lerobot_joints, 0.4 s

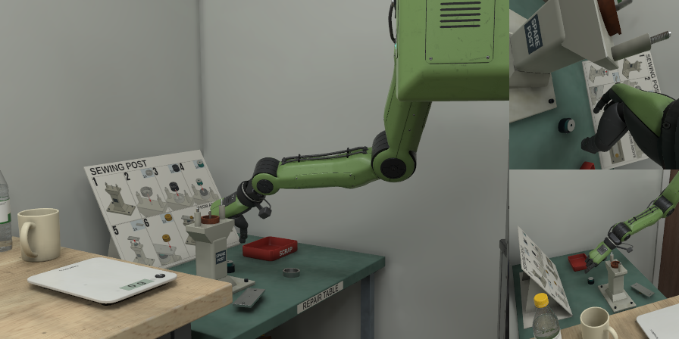R joints 5 29 78 -42 -8, 517 -458 866, 7 -55 -83, 100 9 2, 37, tips 15 11 125, 16 83 126, 6 43 70, -10 40 63. Torso joints 840. Base. Camera 161 1093 1265, 18 -97 -14, -98 -18 -2
{"j1.pos": 4.7, "j2.pos": 28.5, "j3.pos": 78.4, "j4.pos": -41.5, "j5.pos": -8.0, "grip.pos": 38, "thumb_x.pos": 14.9, "thumb_y.pos": 11.3, "thumb_z.pos": 124.7, "index_x.pos": 15.5, "index_y.pos": 82.6, "index_z.pos": 125.6, "middle_x.pos": 6.4, "middle_y.pos": 43.1, "middle_z.pos": 70.4, "ring_x.pos": -9.9, "ring_y.pos": 39.9, "ring_z.pos": 63.1, "t1.pos": 840.1, "forward.pos": 0.0, "left.pos": 0.0, "turn_left.pos": 0.0}

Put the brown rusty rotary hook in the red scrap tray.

{"j1.pos": 6.1, "j2.pos": 31.5, "j3.pos": 97.5, "j4.pos": -65.7, "j5.pos": -1.2, "grip.pos": 39, "thumb_x.pos": 15.0, "thumb_y.pos": 10.6, "thumb_z.pos": 124.6, "index_x.pos": 15.8, "index_y.pos": 82.7, "index_z.pos": 125.7, "middle_x.pos": 5.7, "middle_y.pos": 43.4, "middle_z.pos": 73.8, "ring_x.pos": -9.9, "ring_y.pos": 40.0, "ring_z.pos": 66.2, "t1.pos": 840.1, "forward.pos": 0.0, "left.pos": 0.0, "turn_left.pos": 0.0}
